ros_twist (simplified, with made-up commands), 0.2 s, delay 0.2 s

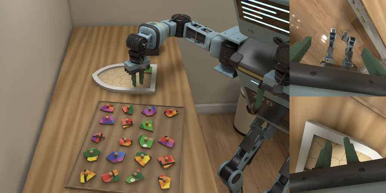R 349 -553 64, 0 0 -100, 99 -15 0, 27. L 350 107 289, 0 0 -100, 0 -100 0, 110. Base. Camera 1142 413 915, -52 -61 -60, -75 66 -1

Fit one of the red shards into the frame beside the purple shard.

right_twist: {linear: {x: 0.191, y: 0.127, z: -0.003}, angular: {x: -0.01, y: -0.01, z: -0.70}}
right_gripper: {position: 0.027}
left_twist: {linear: {x: 0.000, y: 0.000, z: 0.000}, angular: {x: 0.00, y: 0.00, z: 0.00}}
left_gripper: {position: 0.110}
cmd_vel: {linear: {x: 0.000, y: 0.000}, angular: {z: 0.00}}
